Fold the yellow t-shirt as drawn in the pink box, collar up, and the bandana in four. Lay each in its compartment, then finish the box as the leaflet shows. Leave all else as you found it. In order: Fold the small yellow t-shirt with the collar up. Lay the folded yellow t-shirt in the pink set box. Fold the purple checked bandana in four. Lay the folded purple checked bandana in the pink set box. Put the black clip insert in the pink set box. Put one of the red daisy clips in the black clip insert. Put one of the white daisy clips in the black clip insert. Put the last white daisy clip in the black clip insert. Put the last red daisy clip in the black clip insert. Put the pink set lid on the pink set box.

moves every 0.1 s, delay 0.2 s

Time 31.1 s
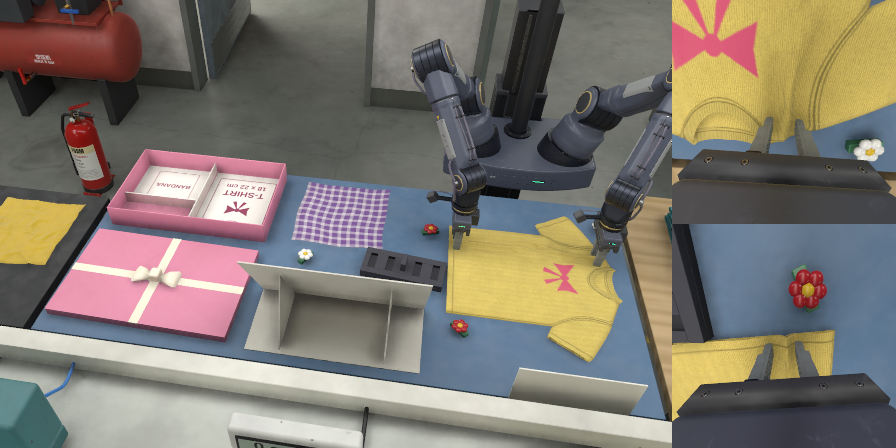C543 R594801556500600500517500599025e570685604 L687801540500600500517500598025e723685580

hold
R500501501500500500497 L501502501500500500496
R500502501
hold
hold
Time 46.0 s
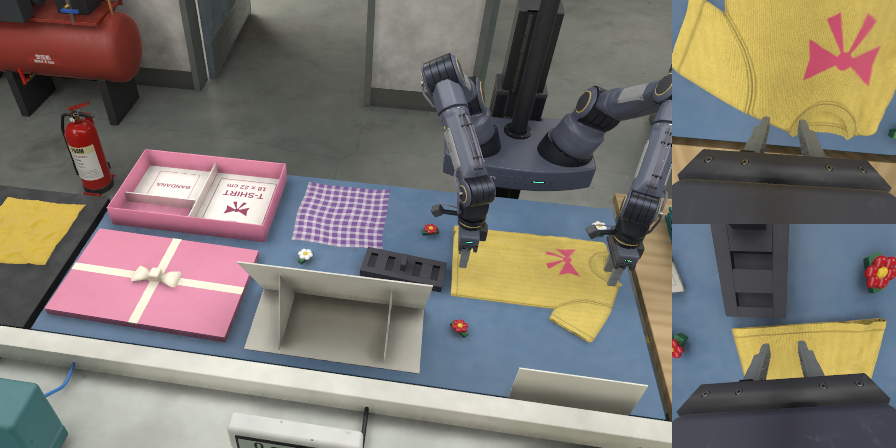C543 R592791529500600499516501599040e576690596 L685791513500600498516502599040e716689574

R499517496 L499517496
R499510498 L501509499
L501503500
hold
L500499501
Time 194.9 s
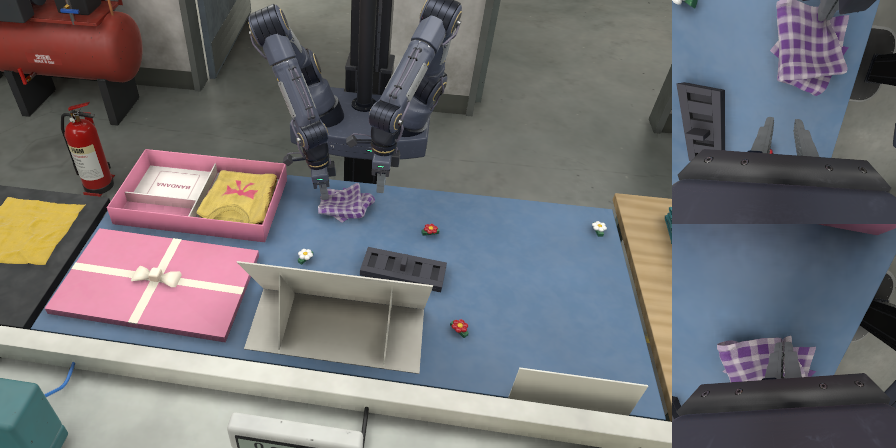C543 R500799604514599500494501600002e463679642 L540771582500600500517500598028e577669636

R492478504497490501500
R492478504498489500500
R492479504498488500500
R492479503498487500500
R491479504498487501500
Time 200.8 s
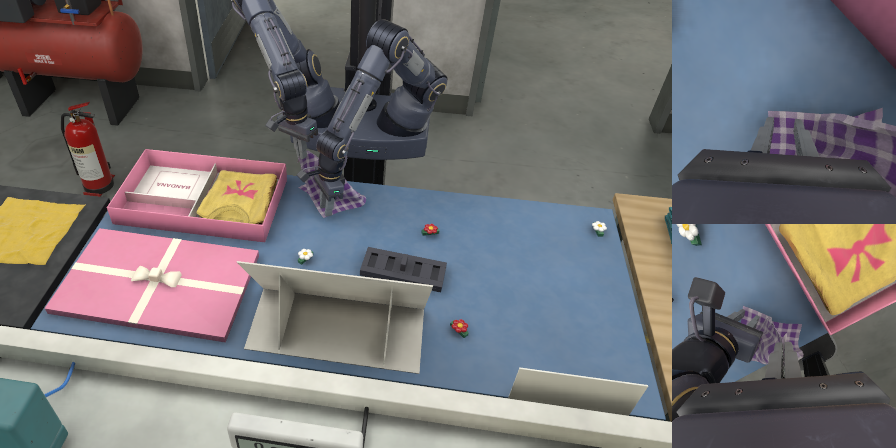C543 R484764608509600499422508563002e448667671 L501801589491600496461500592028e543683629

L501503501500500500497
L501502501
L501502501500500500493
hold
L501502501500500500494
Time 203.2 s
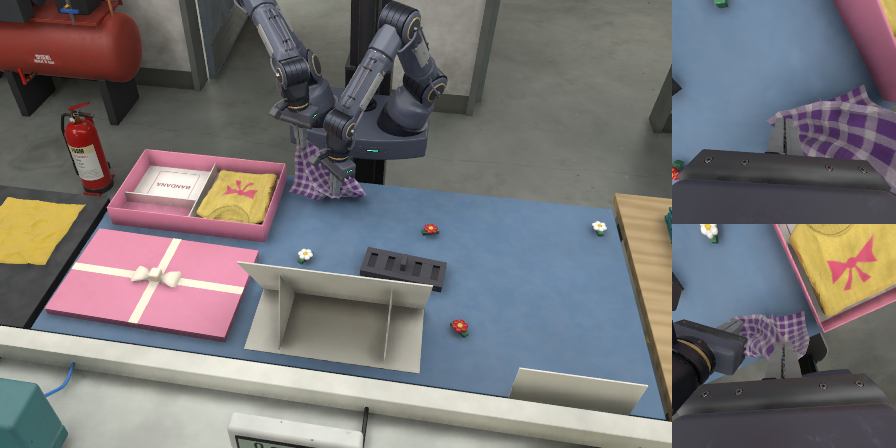C543 R484753608506600499416506554002e449666675 L508782590494600500440496580001e551674637

R503487501500495502500 L513475504500490498500
R503488501500495502500 L514475504501489498500
R502489502500494501500 L515477505501489498500
R502488502500494501500 L517477505500489498500
R503488502500494501500 L517477506500489498500
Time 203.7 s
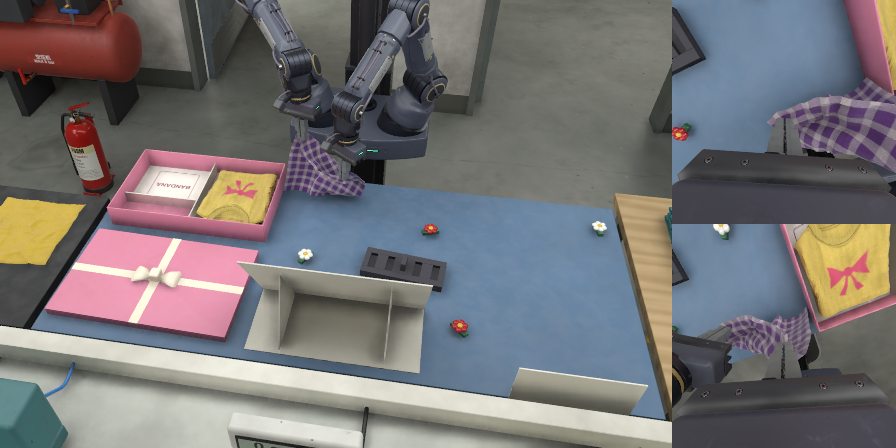C543 R485747608504600500411504546002e450665676 L515769592496600500426497567001e557668644

R504489503500494502500 L517476507500489499500
R504490503500493502500 L516477507500489499500
R504489503500493502500 L516477508500489498500
R504489503500494501500 L516478508500489498500
R504490503500494501500 L515477509500489499500e512494516
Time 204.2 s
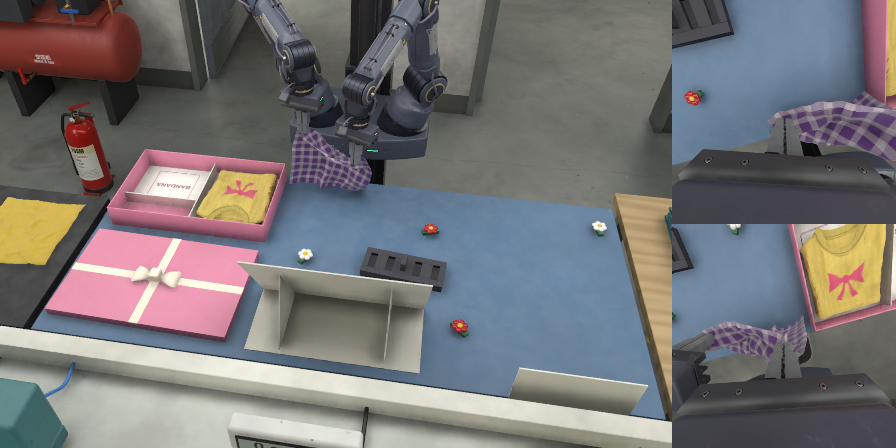C543 R486742609501600500407501536002e450665677 L523757594499600500414499551001e565663651

R504491503500494500500 L514477509500490500500
R503491504500494500500 L512476510500490500500
R503491504500495500500 L512476510500490499500
R504491504500495500500 L511476511500490499500
R504492505500495500500 L510477512500491500500
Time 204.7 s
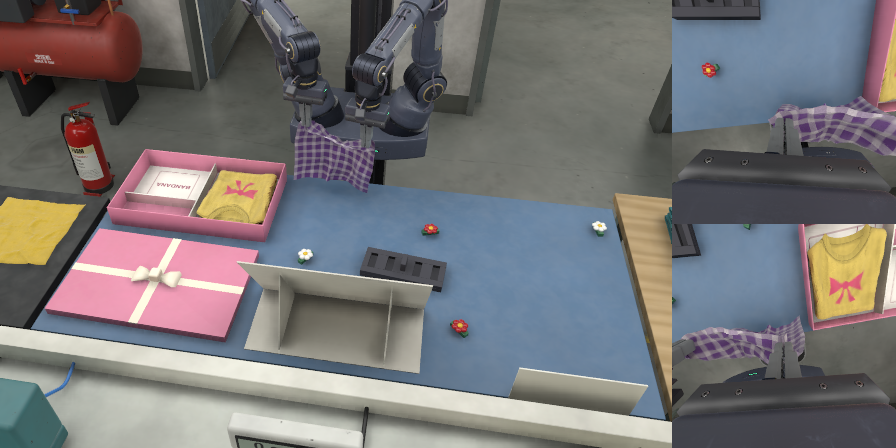C543 R488737610500600500403500525002e451665678 L530746598500600500406500534001e572660659

R504493505500496500500 L509479512500492500500
R504494504500497500500 L507483510500494500500
R503496503500498500500 L505487507500495500500
R502497502500498500500 L503493504
hold
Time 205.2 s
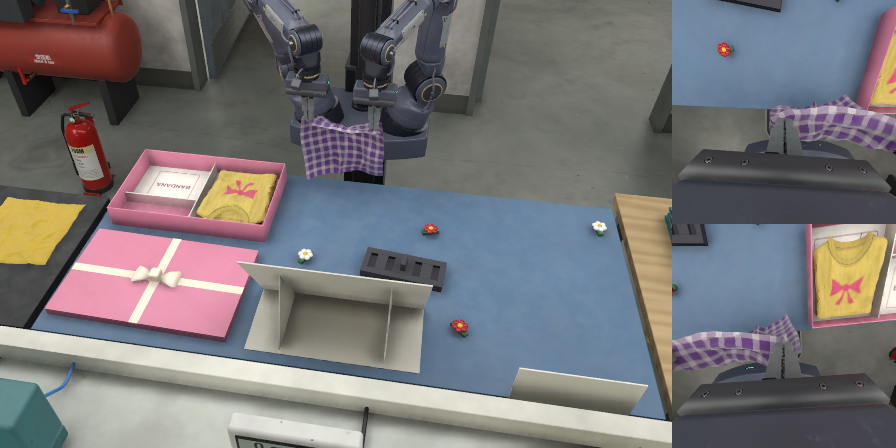C543 R489733612500600500402500518002e451664679 L535735604500600500402501520001e581658665

R500499501
hold
R500500501
hold
hold
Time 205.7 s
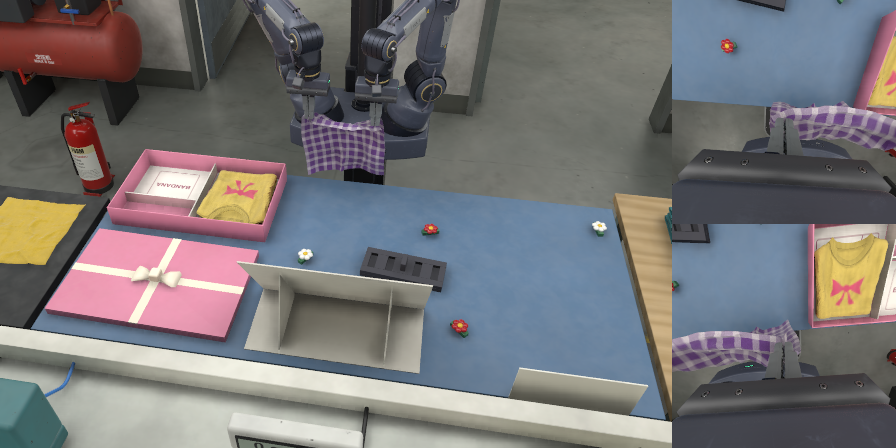C543 R490733612500600500401500516002e451664679 L535733604500600500401500517001e582658666

hold
hold
hold
hold
hold
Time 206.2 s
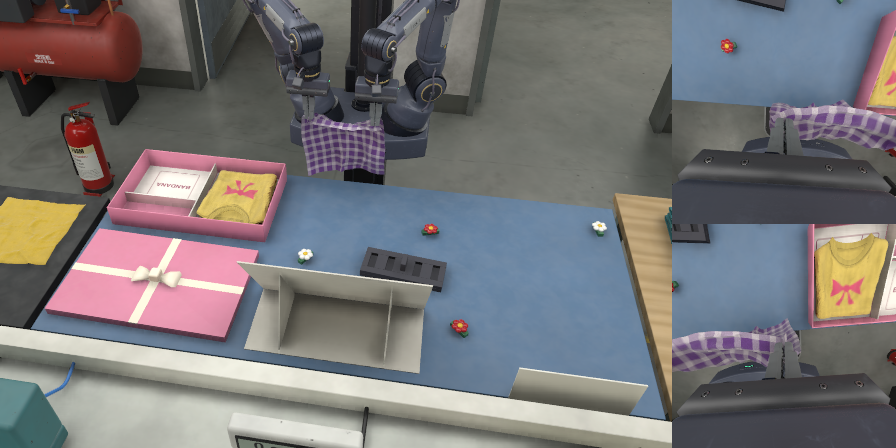C543 R490733612500600500401500516002e451664679 L535733604500600500402500517001e582658666

hold
hold
hold
hold
hold
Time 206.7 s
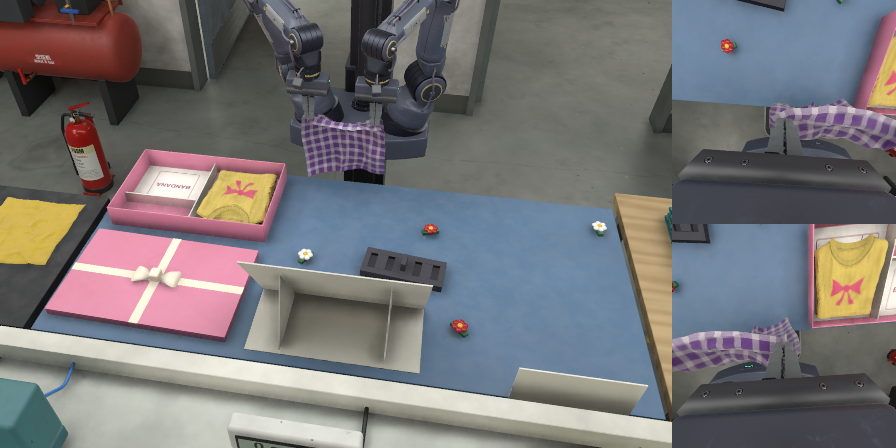C543 R490733612500600500401500516002e451664679 L535733604500600500402500517001e582658666

hold
hold
hold
hold
hold
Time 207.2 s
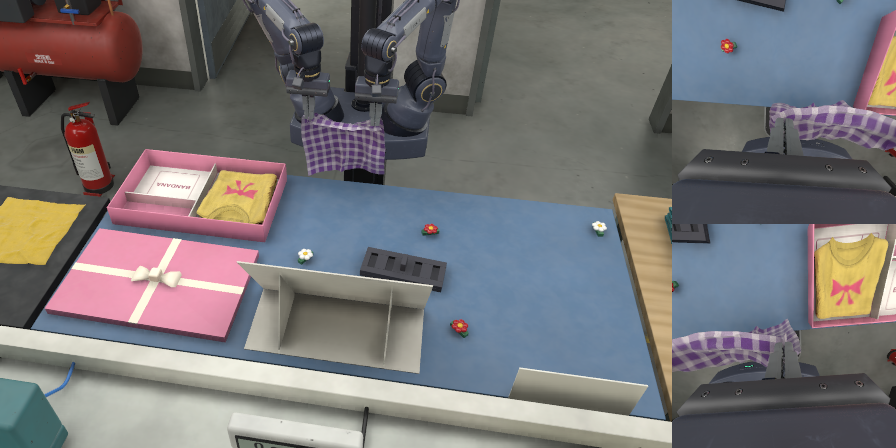C543 R490733612500600500401500516002e451664679 L535733604500600500402500517001e582658666

R502502507 L501501507
R503505513 L503504513
R504510520 L505509520
R505513522499501500500 L505513522
R505516522 L505516522
R504518519 L504517519
R503520514 L503519514
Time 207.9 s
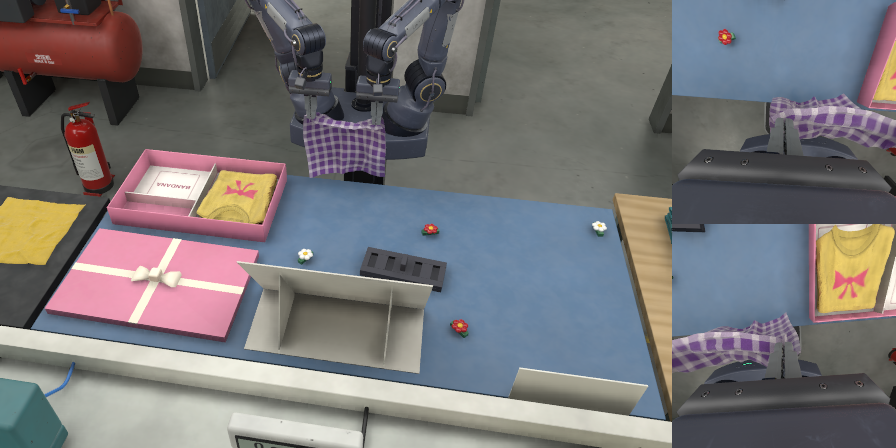C543 R491737619500600500401500517002e451663684 L537737611500600500402500517001e587658668

R502521509 L502521510
R501523504 L502523505
R500524501 L501524501
R500524498 L500524497
R499522495 L499522495
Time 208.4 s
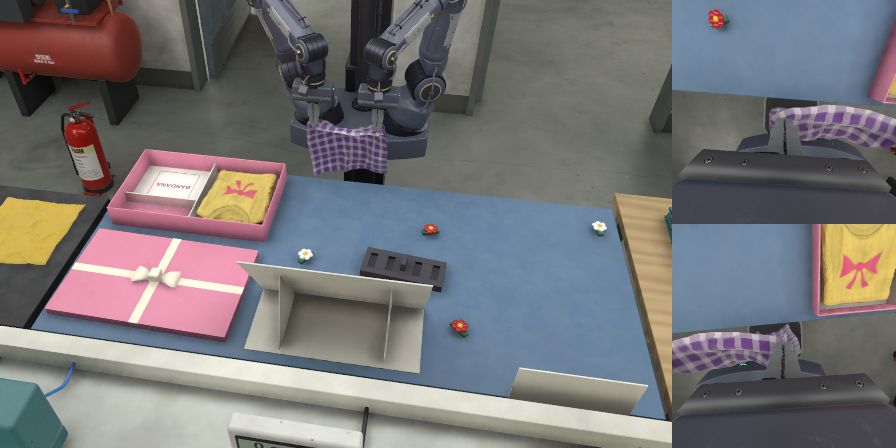C543 R493747625500600500401500517002e451663686 L538747617500600500402500517001e589658669

R499520490 L498519491
R498516486 L497516486e477501490
R497513481 L497514480
R496512478 L496512477
R496512475 L496512475
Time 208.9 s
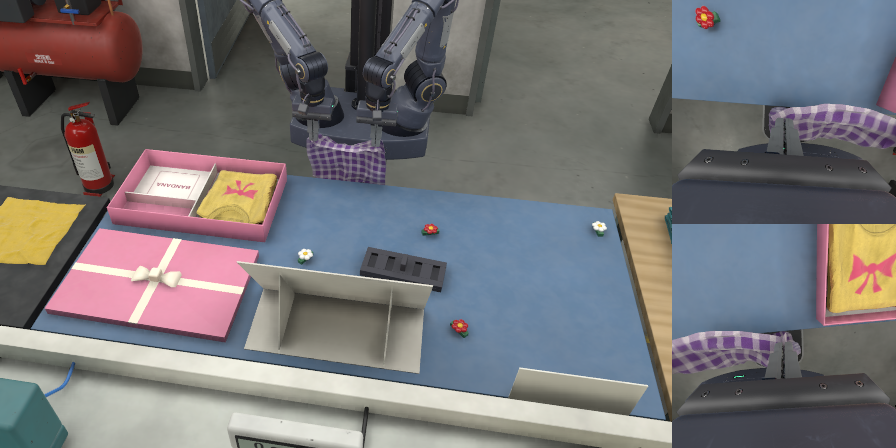C543 R492758621500600500402500517002e450665677 L537758613500600500402500517001e579658664

R496512475 L496512475
R496512476 L496512476
R496513477 L496513478
R496514479 L497514479
R497515481 L497515480
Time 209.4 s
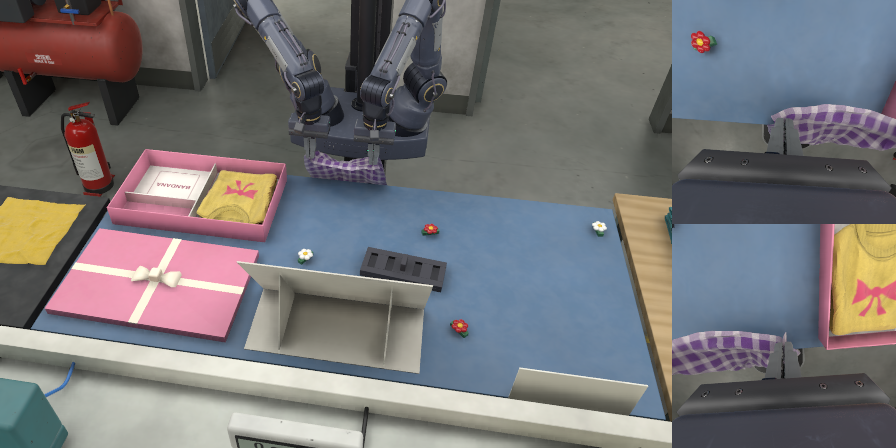C543 R490765608500600500402500517002e450669665 L535765600500600500402500517001e568661655

R497516481 L497515481
R497516481 L497516481
R497516481 L497516481
R497516481 L497516482
R497517481 L497517481
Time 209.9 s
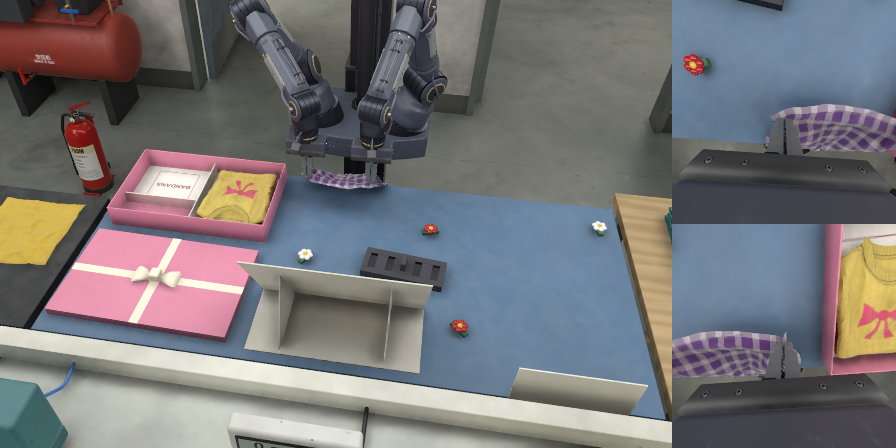C543 R488773597500600500402500517002e450675654 L533773589500600500402500517001e561666645

R497517482 L497517481
R497516481 L497516481
R497516481 L497516482
R497516481 L497516481
R497516481 L497516481
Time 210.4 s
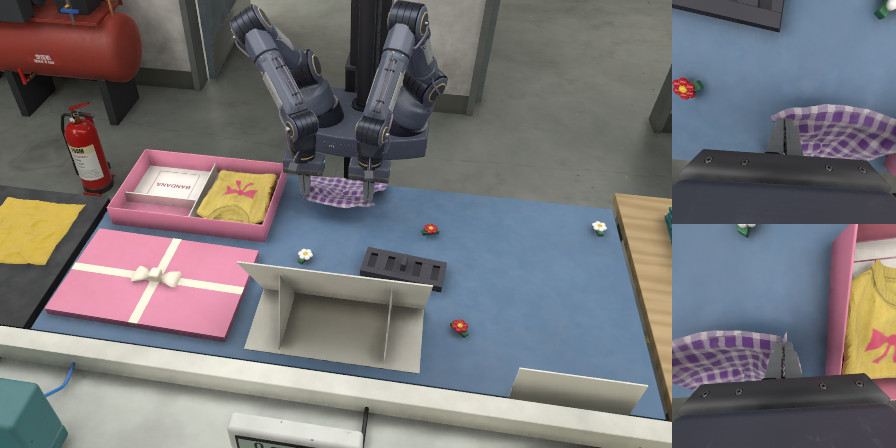C543 R486782587500600500402500517002e451682644 L531782579500600500402500517001e555673635

R497515481 L497515481
R497516481 L497516480
R497516481 L497516480
R497516481 L497516481
R497515481 L497515482
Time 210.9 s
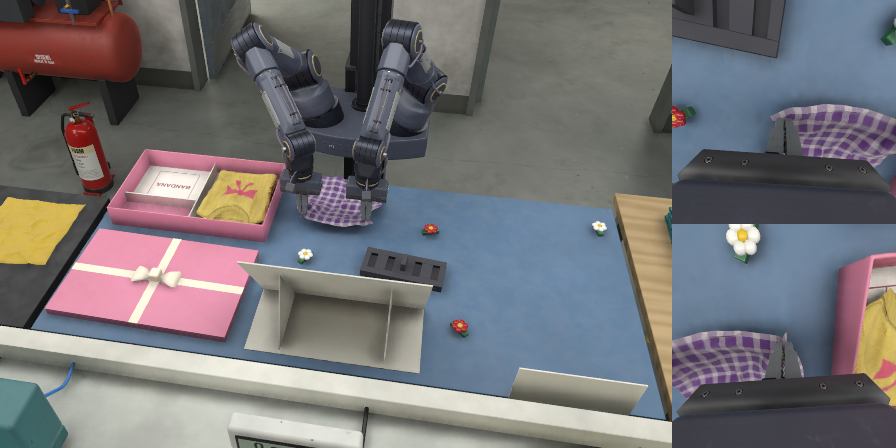C543 R484791577500600500402500517002e452690635 L530791569500600500402500517001e552682626

R497515483 L497514483
R498512486 L498512486
R499509491 L499509491
R499504496 L500504496
L500501499
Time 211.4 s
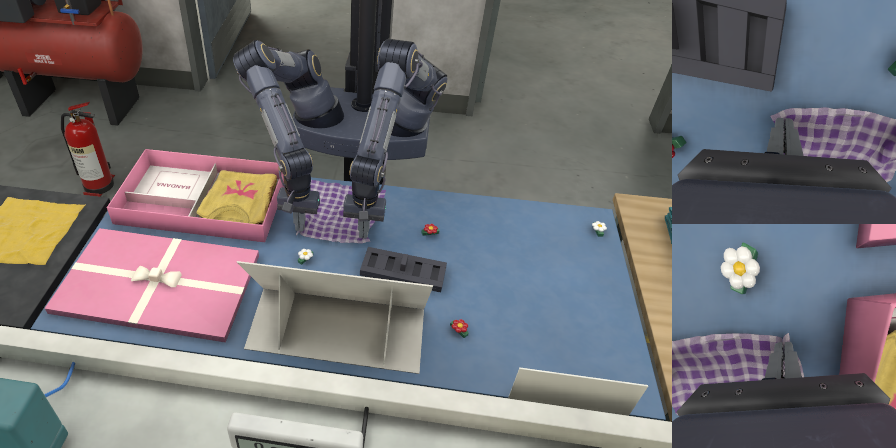C543 R483799567500600500402500517002e453699628 L528799560500600500402500517001e549691618

hold
hold
hold
R501500500 L501502501500499500500
R501502500501500501510 L501503501500499500510
R501502500501500501504 L502503500500500500505
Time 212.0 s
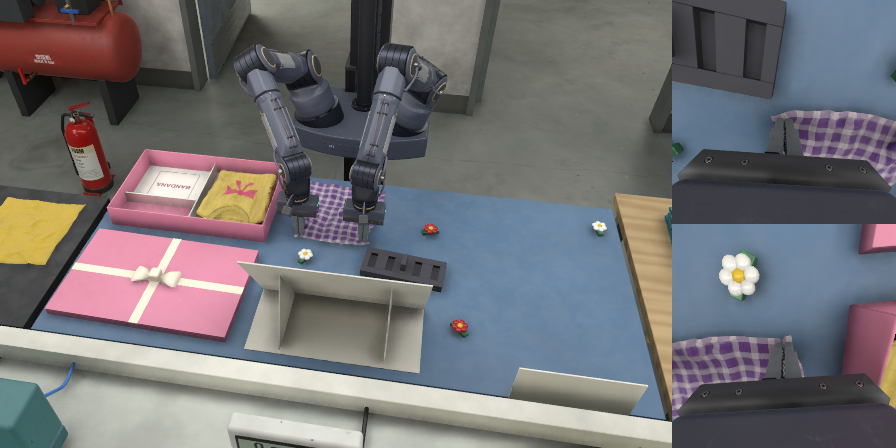C543 R482800566500600500401500517002e454700627 L528800558500600500402500517001e549692617

R500501501500500500507 L503501500500500500507
R498501502 L504500500
R497501502500500500513 L504500500500500500504
R497500502 L504500500
R497500502500500500507 L504500500500500500509
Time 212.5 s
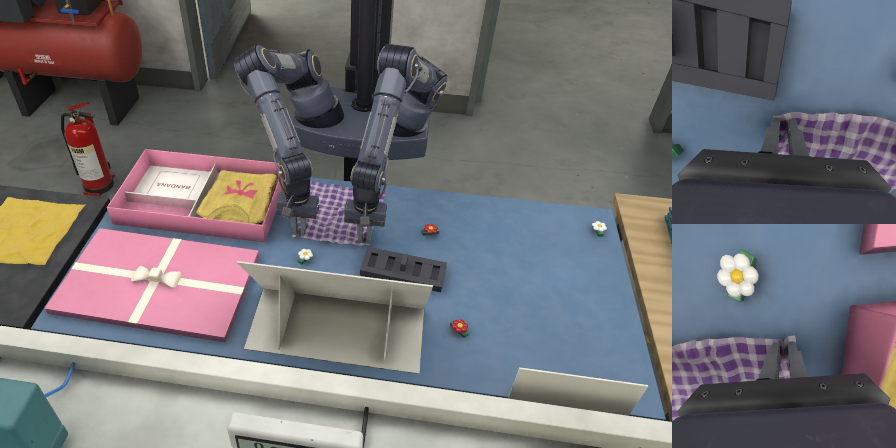C543 R482801566500600500402500517015e454701627 L529801558500600500401500517007e549693616

R496500502 L503500501
R496500501500500500505 L503500501500500500505
R496500501 L503500501
R497500501 L503500500
R498499501 L503499500
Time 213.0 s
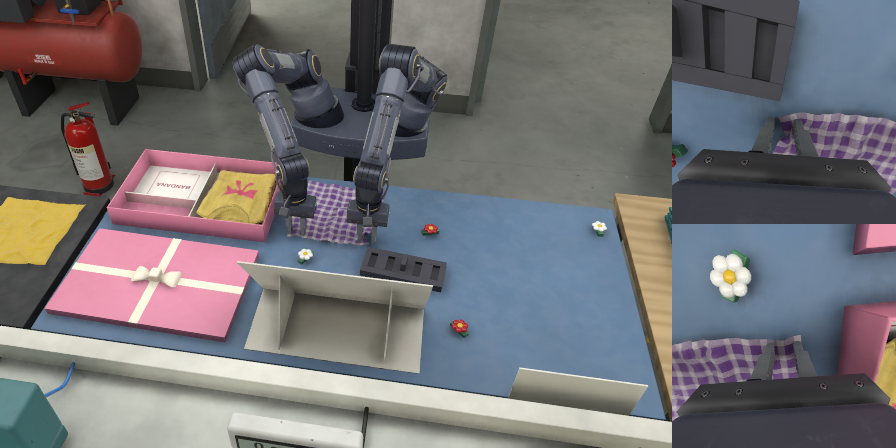C543 R480801566500600500402500517027e453701627 L530801558500600500401500517027e550693616

R499497501 L502497500
R500489502 L501489501e498496504
R500481503500500500503 L501481502500500500503
R501478503 L501478503
R501482503500501500504 L501482504500501500504
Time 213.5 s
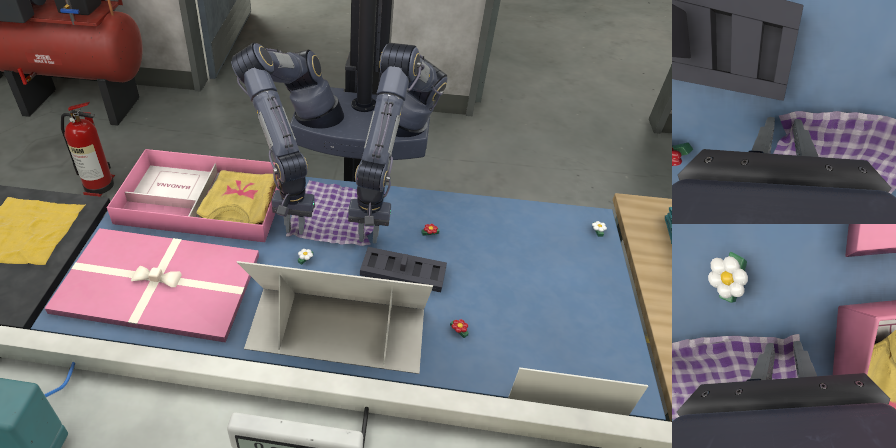C543 R479798567500600500402500517027e452700628 L531798558500600500401500517027e550692616

R501486504500503500500 L501486504500503500500
R500488506500505500500 L502488506500506500500
R501490507500508500500 L502489507500509500500
R501490509500511500500 L502490508500511500500
R501491510500513500500 L502491509500514500500
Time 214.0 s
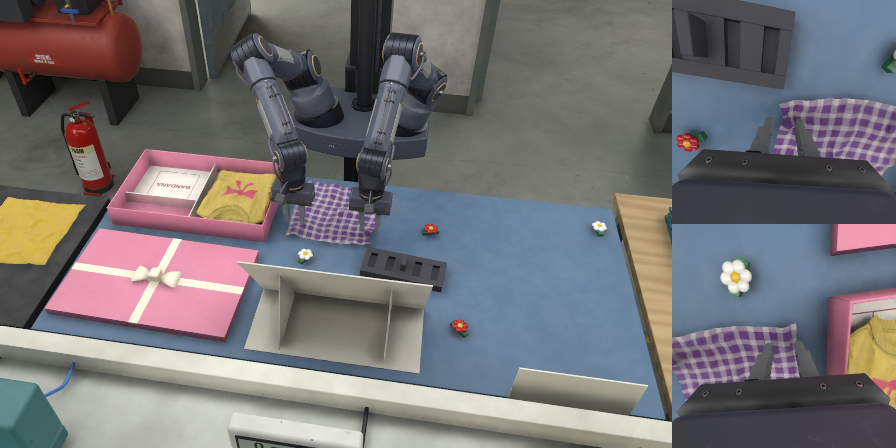C543 R479790569500600500403500522031e452695632 L532790560500600500403500522031e552687620

R502491511500515500503 L503492511500516500503
R502492511500516500500 L503492512500518500500
R502492512500518501504 L503492512500519500504
R502493513500519500500 L503493512500519500500
R502494513500519500500 L503495513500520500500
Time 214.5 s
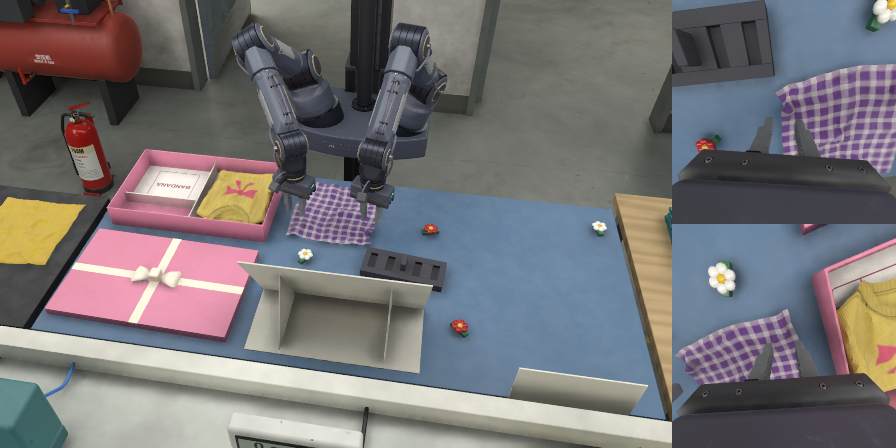C543 R480786573500600500411500546034e452689636 L533786564500600500412500548031e556682623

R501495513500519500500 L503495513500520500500
R502495512500519500500 L503495512500520500500
R502496512500518500500 L503496511500519500500
R502498511500517500500 L502498511500518500500
R502498510500516500500 L502499510500517500500
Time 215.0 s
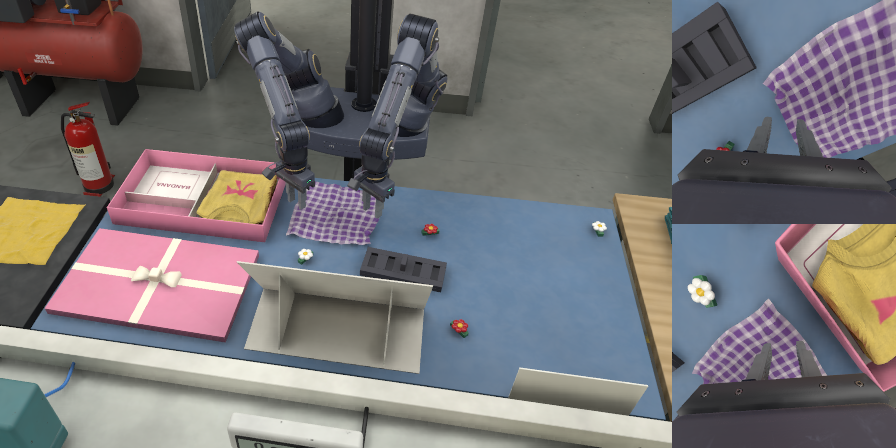C543 R480784579500600500432500573035e454684640 L534784570500600500434500575035e562678626

R501499510500516500500 L502499510500515500500
R502499509500515500500 L502499509500515500500
R502500509500515500500 L502499509500514500500
R502500509500515500500 L502500509500514500500
R501500509500515500500 L502500509500515500500
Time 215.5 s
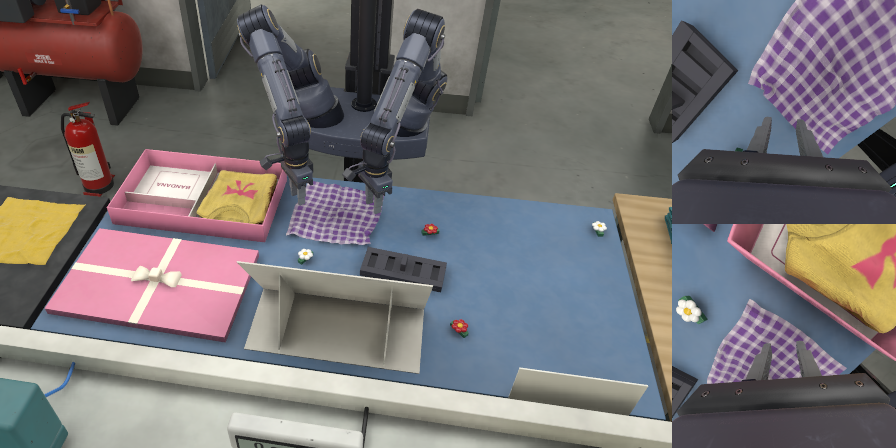C543 R481783584500600500455500589035e456680643 L535784575500600500458500591035e566675628

R501499509500515500500 L502500509500515500500
R501500509500515500500 L502500509500515500500
R502501508500515500500 L502501508500514500500
R502501508500515500500 L502501508500514500500
R502501508500515500500 L502502508500514500500
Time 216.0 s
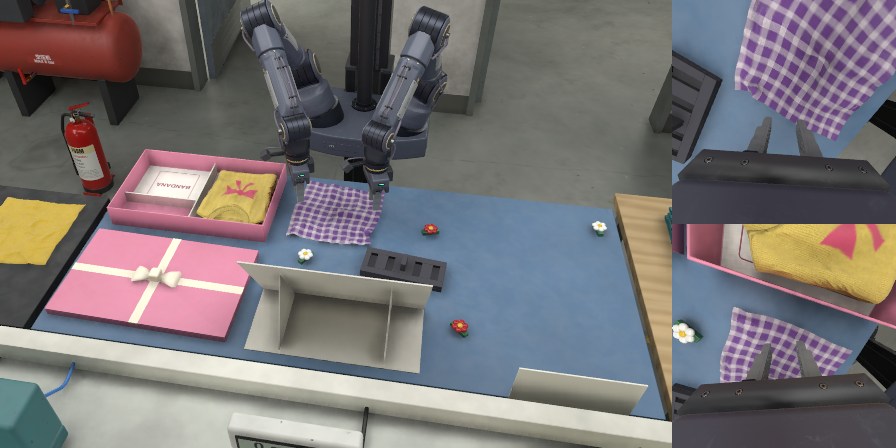C543 R482784588500600500480500598035e458678646 L536784579500600500483500599035e569674628

R501502509500515500500 L502502508500514500500
R501503508500515500500 L501502508500513500500
R501503507500514500500 L501502508500513500500
R501502506501512500500 L501502506500511500500e500500500
R501501505500508500500 L501502505500508500500
